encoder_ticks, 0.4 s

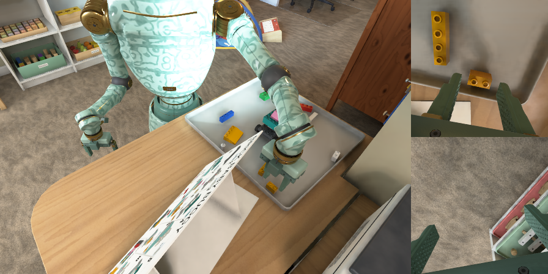R joints 5 -2 11 111 137 124 125, 372 -294 559, 0 0 -100, 0 100 0, 110. L joints 85 31 -42 53 102 -134 10, 668 369 829, 0 0 -100, 74 67 0, 46. Torso joints 182. Base. Camera 1057 169 1440, -67 0 -74, -2 100 1
2108,2025,2177,3310,3605,3461,3473,110,3016,2405,1569,2647,3208,527,2160,46,182,0,0,2048

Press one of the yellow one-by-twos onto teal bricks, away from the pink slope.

2108,2025,2177,3310,3606,3461,3472,110,3014,2407,1571,2650,3202,533,2155,46,182,0,0,2048
